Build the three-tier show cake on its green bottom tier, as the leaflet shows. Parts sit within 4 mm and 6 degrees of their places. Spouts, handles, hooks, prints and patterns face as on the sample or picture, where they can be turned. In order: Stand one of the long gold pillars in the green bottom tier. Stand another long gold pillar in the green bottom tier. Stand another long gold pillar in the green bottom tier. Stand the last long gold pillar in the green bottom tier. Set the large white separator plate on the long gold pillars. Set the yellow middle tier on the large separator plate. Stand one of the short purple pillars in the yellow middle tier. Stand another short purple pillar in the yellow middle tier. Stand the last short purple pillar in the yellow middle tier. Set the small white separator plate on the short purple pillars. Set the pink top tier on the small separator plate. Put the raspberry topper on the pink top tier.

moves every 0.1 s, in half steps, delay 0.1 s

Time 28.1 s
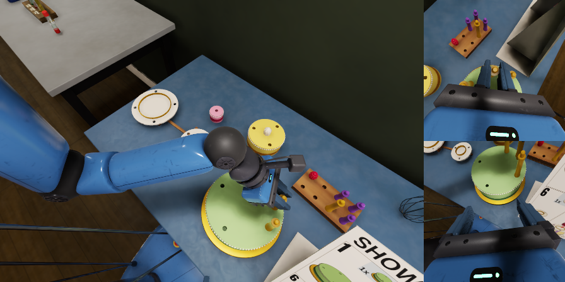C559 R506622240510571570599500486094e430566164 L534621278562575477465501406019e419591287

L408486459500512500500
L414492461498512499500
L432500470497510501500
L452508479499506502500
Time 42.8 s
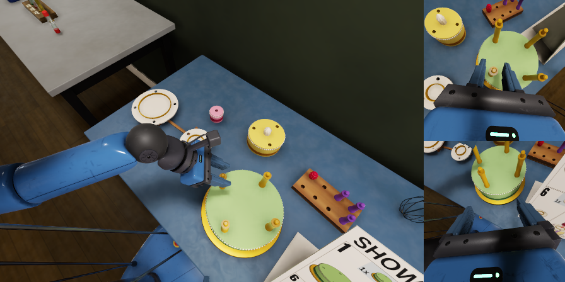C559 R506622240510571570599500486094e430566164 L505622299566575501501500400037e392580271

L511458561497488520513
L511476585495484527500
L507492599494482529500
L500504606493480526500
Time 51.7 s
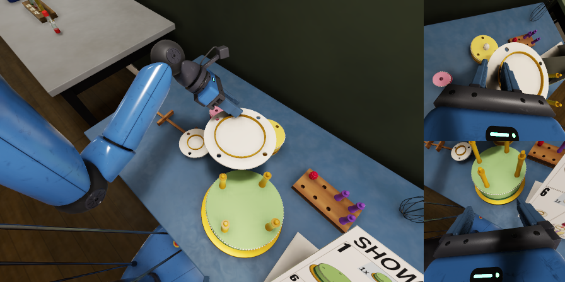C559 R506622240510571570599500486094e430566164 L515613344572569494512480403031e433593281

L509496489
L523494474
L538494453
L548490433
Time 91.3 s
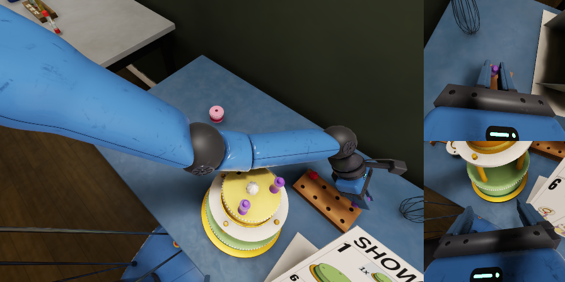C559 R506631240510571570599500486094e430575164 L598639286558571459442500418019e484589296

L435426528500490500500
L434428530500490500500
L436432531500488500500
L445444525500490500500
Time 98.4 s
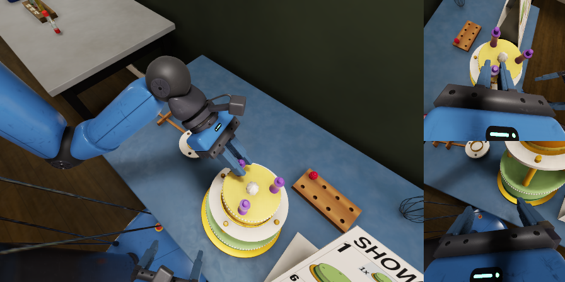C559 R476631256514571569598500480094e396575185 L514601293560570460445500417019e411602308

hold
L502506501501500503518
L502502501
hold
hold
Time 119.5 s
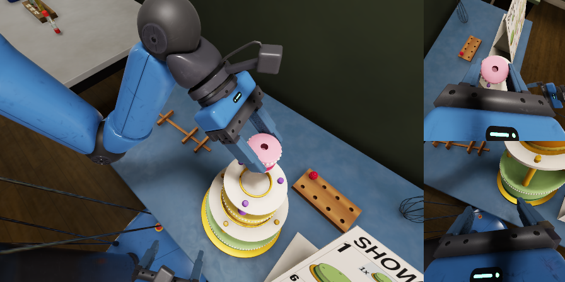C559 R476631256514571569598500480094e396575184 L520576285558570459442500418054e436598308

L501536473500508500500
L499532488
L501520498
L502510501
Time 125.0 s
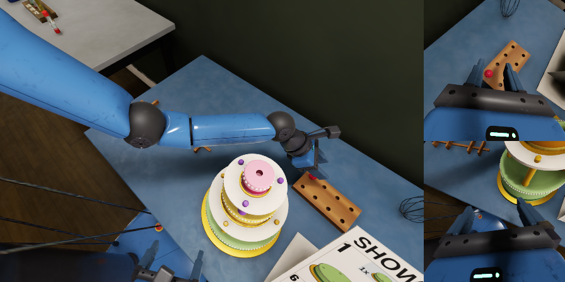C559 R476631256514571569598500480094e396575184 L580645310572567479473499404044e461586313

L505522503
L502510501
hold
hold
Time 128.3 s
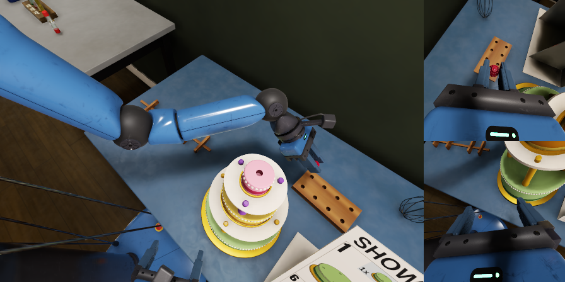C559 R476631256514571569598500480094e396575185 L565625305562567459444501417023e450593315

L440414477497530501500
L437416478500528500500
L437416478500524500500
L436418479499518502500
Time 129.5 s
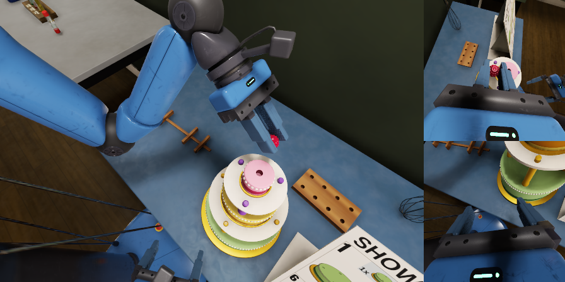C559 R476631256514571569598500480094e396575185 L520573292557567452435500424023e439597313

L448474486498480499500
L467500489498486499500
L485512494
L495512497500498500500
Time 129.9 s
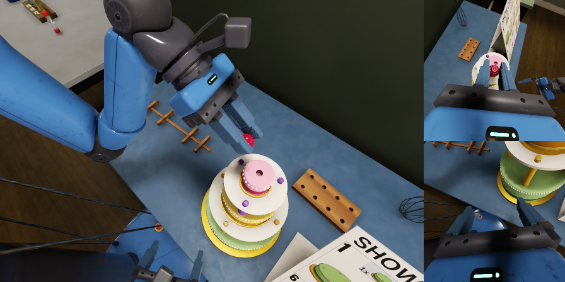C559 R476631256514571569598500480094e396575185 L512571290562567459444500417023e433599310

L500510500
hold
L500502500
hold
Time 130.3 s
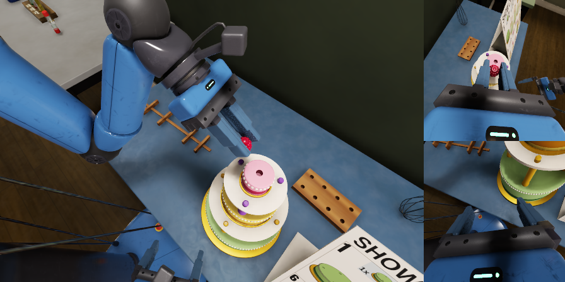C559 R476631256514571569598500480094e396575185 L512572290562567459445500417023e431600310

hold
hold
hold
L513502489
L524506477
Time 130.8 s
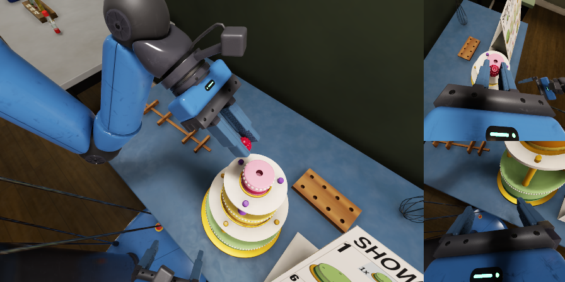C559 R476631256514571569598500480094e396575185 L513572289562567459445500417023e432599310

L532512470
L535516469500500500500
L524518477
L510520490
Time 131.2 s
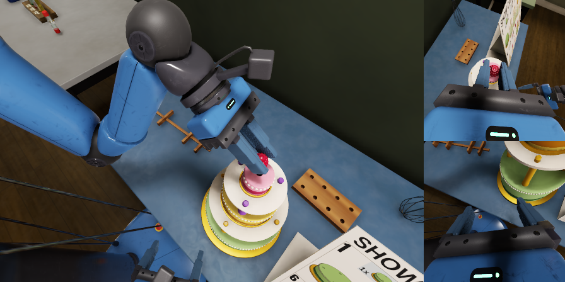C559 R476631256514571569598500480094e396575184 L519576283562567459445500417023e433599308

L503522499
L499518502
L499512502
L500504500
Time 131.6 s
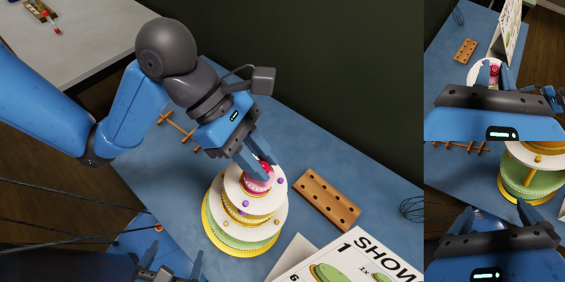C559 R476631256514571569598500480094e396575185 L520580283562567459445500417023e430600308

hold
hold
L500504500
L500508500
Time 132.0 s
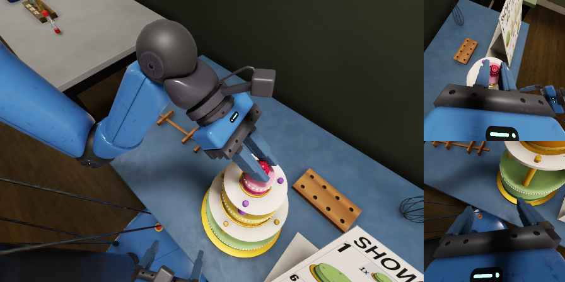C559 R476631256514571569598500480094e396575185 L520580283562567459445500417023e429600308

L500512500
L500512500
L500510500
hold
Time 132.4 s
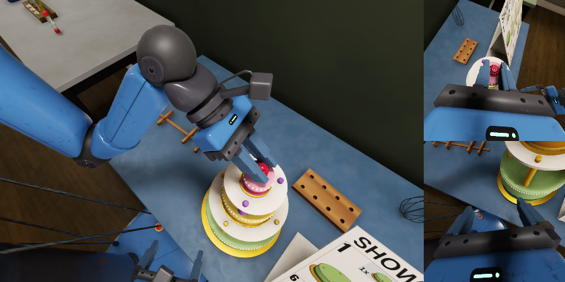C559 R476631256514571569598500480094e396575185 L520581283563566459445500417023e428600308

hold
L500506500
L500502500501500503518
hold
L500500500
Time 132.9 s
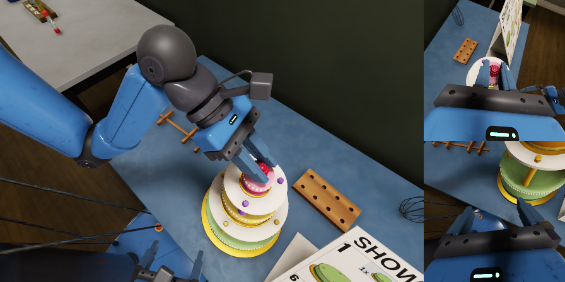C559 R476631256514571569598500480094e396575185 L520581283562567459445500417023e428600308

hold
hold
hold
hold
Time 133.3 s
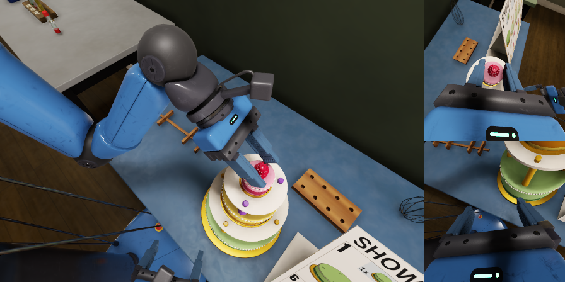C559 R476631256514571569598500480094e396575185 L520581283562567459445500417041e429600308

L500500500
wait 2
L500486500
L501468503
L501450514500498500500
L503442529501496503500
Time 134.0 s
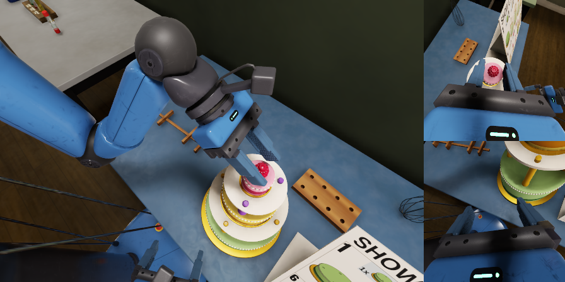C559 R476631256514571569598500480094e396575185 L520577283562567459445500417041e434599308

L506454553501494503500
L507476576501492503500
L507500592501490503500
L506518599503490504500
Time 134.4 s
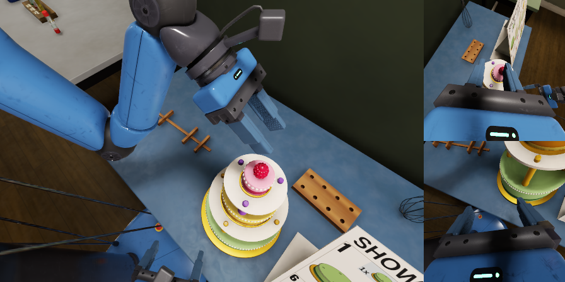C559 R476631256514571569598500480094e396575185 L521569297563568463449500414041e442596313

L506532599503490504500
L506536590503490504500
L505532571502490501500
L503526549502494501500
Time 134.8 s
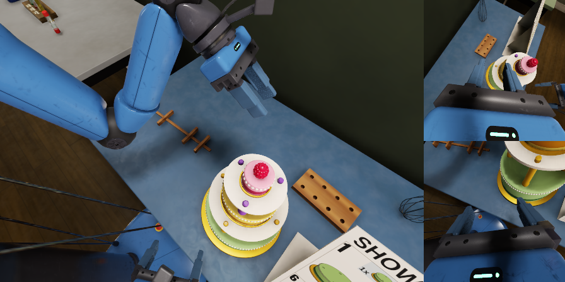C559 R476631256514571569598500480094e396575185 L522575317564570468456499410041e438597319

L503516529502496501500
L501508514
L501504507
hold
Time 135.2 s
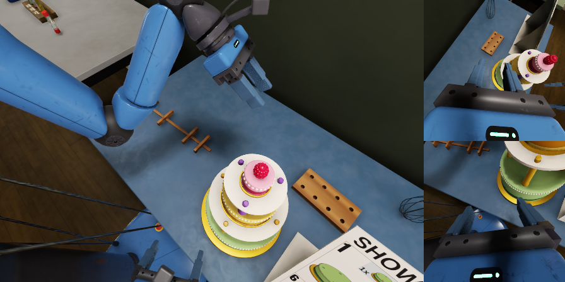C559 R476631256514571569598500480094e396575185 L523579323564571470458500409041e437597320

hold
L500500500
hold
hold
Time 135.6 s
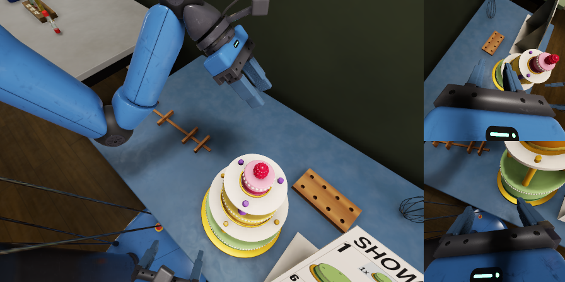C559 R476631256514571569598500480094e396575185 L523579323564571470458500409041e437597320

hold
hold
hold
hold
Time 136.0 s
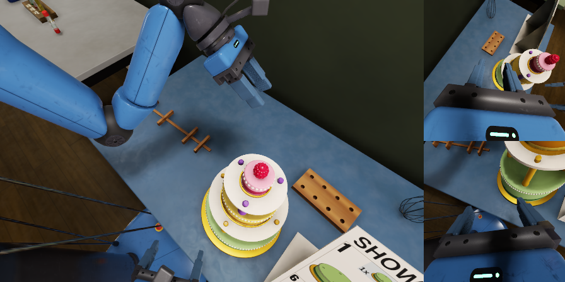C559 R476631256514571569598500480094e396575185 L523579323564571470458500409041e437597320

done
